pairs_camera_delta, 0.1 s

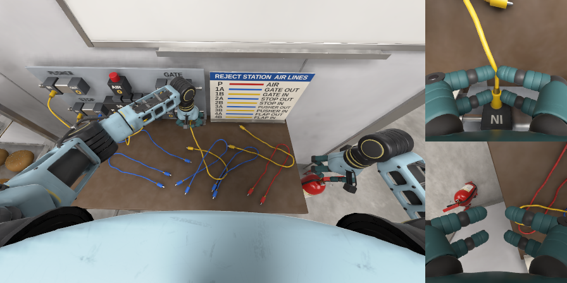R 391 112 557, 0 47 88, -95 -28 15, 20, tips 19 -18 109, 19 18 109, -19 18 109, -19 -18 109. L -99 -77 730, 1 44 90, -100 -1 1, 0, tips 18 7 107, 19 -8 108, -19 -11 107, -19 12 107. Base. Head 1 62. Camera 676, 0 -47 -88

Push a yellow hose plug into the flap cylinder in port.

R: position x=+0 y=-1 z=+2 rotation rx=-0.2 ry=+0.0 rz=+0.0 grip=+1 thumb thumb_x=+0 thumb_y=-1 thumb_z=-1 index index_x=+0 index_y=+0 index_z=+0 middle middle_x=+0 middle_y=+0 middle_z=+0 ring ring_x=+0 ring_y=+0 ring_z=+0 | L: position x=+0 y=-4 z=+3 rotation rx=-0.5 ry=+0.0 rz=+0.0 thumb thumb_x=+0 thumb_y=-11 thumb_z=-8 index index_x=+0 index_y=+17 index_z=-15 middle middle_x=+0 middle_y=+16 middle_z=-14 ring ring_x=+0 ring_y=-16 ring_z=-13 | base forward=+0 left=+0 turn_left=+0.0
